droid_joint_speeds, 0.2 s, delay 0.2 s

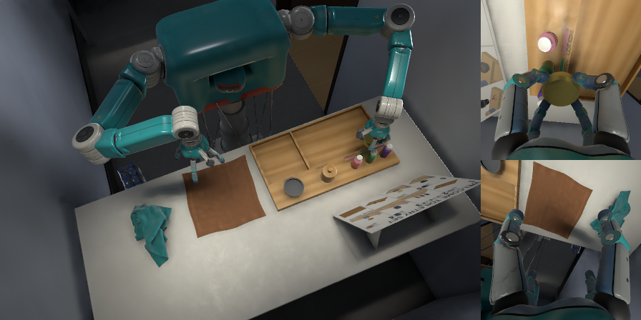R joints 81 59 -51 119 -76 105 14, 372 -200 360, 1 1 -100, -43 -90 -1, 126, tips 0 -73 123, 72 0 123, 0 72 123, -72 0 123. L joints 61 84 -78 104 -90 68 -92, 412 440 145, 0 0 -100, -57 -82 0, 51, tips 0 32 123, 32 0 123, 0 -32 123, -32 0 123. Torso joints 540. Base. Camera 901 -178 1355, -43 9 -90, 32 94 -6

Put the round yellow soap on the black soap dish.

[0.00, -0.01, 0.00, 0.00, 0.00, 0.00, 0.01, 0.00, 0.000, 0.000, 0.000, 0.000, 0.000, 0.000, 0.000, 0.000, 0.000, 0.000, 0.000, 0.000, 0.08, -0.23, 0.02, 0.08, -0.09, 0.10, 0.33, 0.71, 0.000, 0.000, 0.000, 0.000, 0.000, 0.000, 0.000, 0.000, 0.000, 0.000, 0.000, 0.000, 0.000, 0.000, 0.000, 0.00]
